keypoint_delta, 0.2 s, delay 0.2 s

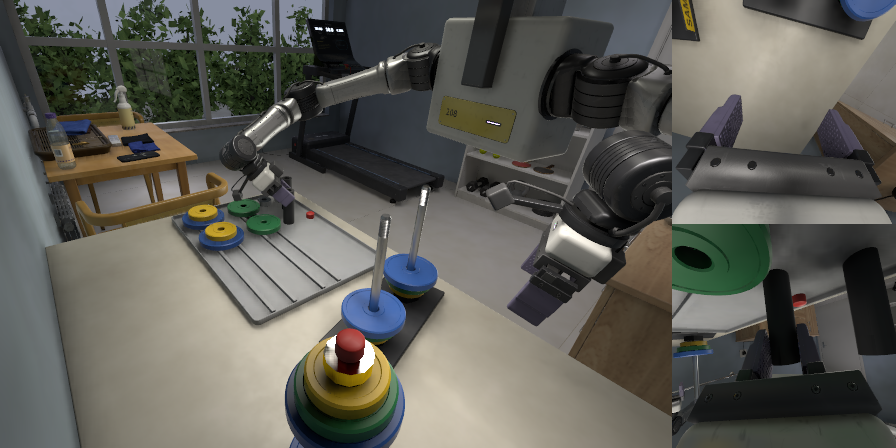R -115 393 868, 70 71 11, -16 1 99, 32. L 275 271 351, -21 97 15, 57 0 82, 94. Base. Camera 479, 3 48 88, 100 -6 0

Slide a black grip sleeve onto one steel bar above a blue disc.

R500484499495500530505500468 L500500500500500500500500500 B500500500
